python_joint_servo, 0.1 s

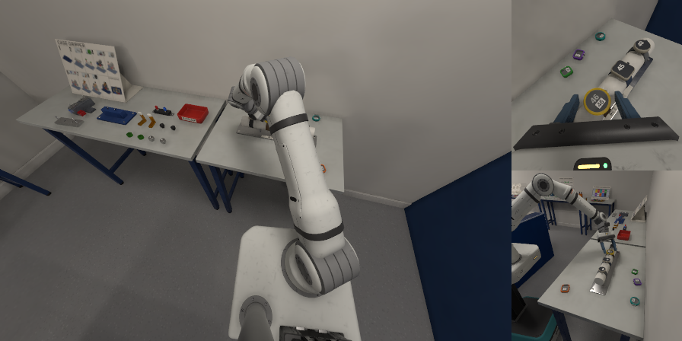R joints -27 46 84 125 -59 117, 700 155 112, 39 -59 -71, -83 -55 1, 66. Torso joints 511. Camera -6 157 679, 55 5 -83, 9 -100 0
arm.servo_j([-0.478, 0.809, 1.459, 2.186, -1.037, 2.045])
arm.gripper.move(0.066)
torso.move(0.511)

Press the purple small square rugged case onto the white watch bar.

arm.servo_j([-0.478, 0.801, 1.458, 2.191, -1.043, 2.035])
